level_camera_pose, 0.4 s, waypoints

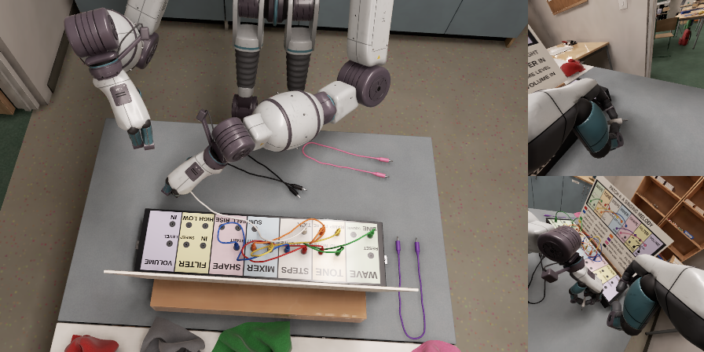R -256 920 542, -1 100 0, 38 1 -92, 12, tips 24 35 133, 26 81 135, 9 54 93. L -201 1144 521, -27 94 22, 67 2 74, 0, tips 24 -41 133, 27 -69 136, 8 -55 82. Base. Camera 1194, 2 90 43, 100 -3 0
R436730385499600500538501408012t500500500i500500500m500500500 L450786380473594522567502574000t500500500i500500500m500500500 B500500500

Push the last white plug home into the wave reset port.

R436730386499600501538501408012 L456775377479596519574502567001t501495498i501505498m500499498
